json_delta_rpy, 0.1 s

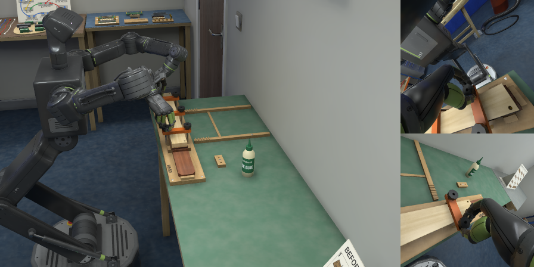R 401 -164 101, -1 -1 -100, 63 -78 0, 22, tips 14 28 123, 23 67 125, 5 63 124, -10 43 56, -22 42 51. L 407 160 99, 0 0 -100, 100 5 0, 23, tips 17 -27 124, 24 -65 125, 6 -65 125, -10 -43 56, -22 -42 51. Base. Camera 234 -1685 916, 17 86 -48, 98 -20 0

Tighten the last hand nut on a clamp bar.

{"right": {"grip": 0.08, "thumb": {"thumb_x": -5.2, "thumb_y": -9.6, "thumb_z": 4.6}, "index": {"index_x": 0.7, "index_y": 5.6, "index_z": 2.0}, "middle": {"middle_x": -0.1, "middle_y": 2.4, "middle_z": 1.0}}, "left": {"grip": 0.08, "thumb": {"thumb_x": 2.4, "thumb_y": 10.5, "thumb_z": 4.9}, "index": {"index_x": 0.9, "index_y": -5.0, "index_z": 1.6}, "middle": {"middle_x": 0.0, "middle_y": -4.5, "middle_z": 2.2}}}
